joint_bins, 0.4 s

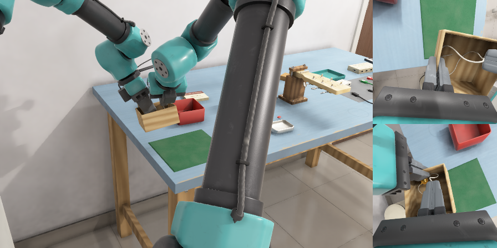R joints -15 39 101 127 -11 32, 648 -2 967, 56 27 -78, 44 -90 1, 0. L joints -14 47 88 14 41 125, 675 50 913, 4 -50 -87, -85 -47 23, 2. Camera -230 -230 1365, 87 16 -47, 19 -98 3

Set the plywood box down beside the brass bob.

128 134 127 104 131 152 0 128 128 128 128 128 128 0
